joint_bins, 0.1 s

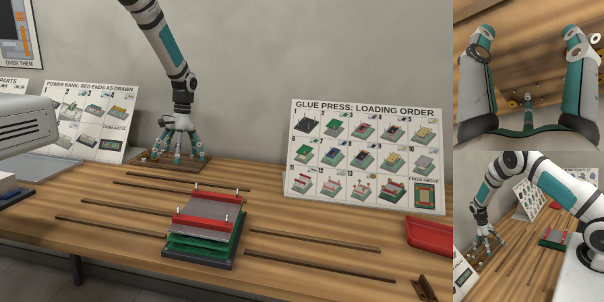R joints 14 56 82 1 49 -32, 631 -134 44, -12 4 -99, 95 30 -10, 158, tips 0 -89 147, 84 -27 147, 52 72 147, -52 72 147, -85 -27 147. Torso joints 737. Base. Camera -199 -474 361, 93 19 -32, 21 -98 4

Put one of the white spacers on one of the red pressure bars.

128 126 130 128 125 129 235 128 131 128 125 129 128 126 126 128 130 126 128 130 129 128 128 128 128 128
